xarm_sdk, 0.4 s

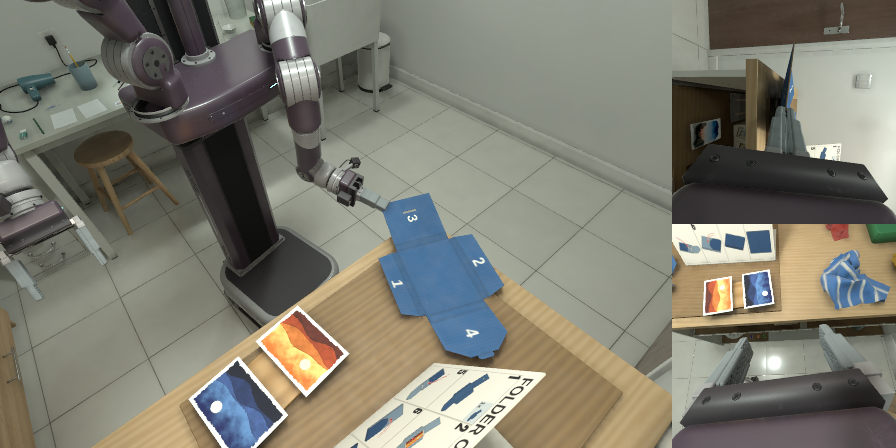R 273 -534 1048, 67 -10 -73, -8 -99 7, 94. L 475 89 844, 95 20 -23, 27 -18 95, 1. Base. Camera 893 -487 1558, -49 47 -74, 75 66 -7
right.set_servo_cartesian([273.4, -533.5, 1047.6, 174.9, -42.7, -1.3])
right.set_gripper_position(850)
left.set_servo_cartesian([475.4, 89.3, 843.6, 103.6, -13.0, 98.8])
left.set_gripper_position(8)
base.move(0.0, 0.0, 0.0)

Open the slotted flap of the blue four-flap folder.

right.set_servo_cartesian([273.8, -533.3, 1047.6, 174.8, -42.7, -1.3])
left.set_servo_cartesian([479.8, 147.7, 842.9, 103.6, -13.3, 83.1])
left.set_gripper_position(0)
